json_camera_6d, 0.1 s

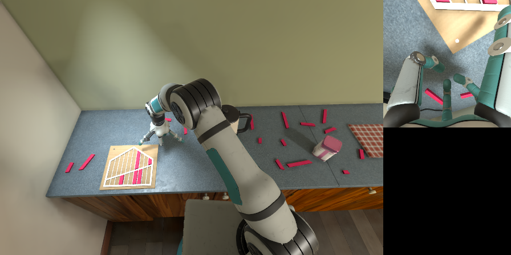R -163 59 1007, -1 59 81, -8 -81 58, 27, tips 0 -21 133, 113 -37 129, 13 17 133, -13 17 133, -113 -37 129. Base. Camera 905, 0 -59 -81
{"arm": {"position": [-0.163, 0.059, 1.007], "rotation": [-0.997, 0.054, -0.057, -0.078, -0.807, 0.585], "gripper": 0.027, "thumb": [0.000, -0.021, 0.133], "index": [0.113, -0.037, 0.129], "middle": [0.013, 0.017, 0.133], "ring": [-0.013, 0.017, 0.133], "little": [-0.113, -0.037, 0.129]}, "base": [0.000, 0.000, 0.000]}

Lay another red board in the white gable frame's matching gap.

{"arm": {"position": [-0.140, 0.043, 1.019], "rotation": [-0.963, -0.220, 0.153, 0.268, -0.780, 0.566], "gripper": 0.026, "thumb": [0.000, -0.021, 0.133], "index": [0.112, -0.036, 0.129], "middle": [0.012, 0.017, 0.133], "ring": [-0.013, 0.017, 0.133], "little": [-0.113, -0.037, 0.130]}, "base": [0.000, 0.000, 0.000]}
